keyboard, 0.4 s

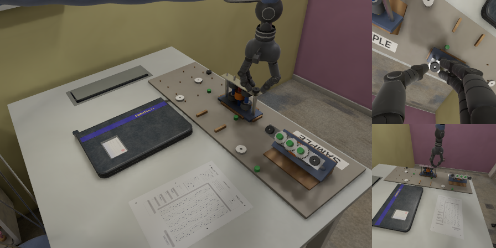R 213 551 832, -3 100 2, -86 -3 52, 23, tips 0 -24 177, 15 22 178, -15 22 178. Base. Camera 705, -4 65 76, 100 7 0

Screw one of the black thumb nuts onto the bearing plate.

> a1 w3 q41 x1
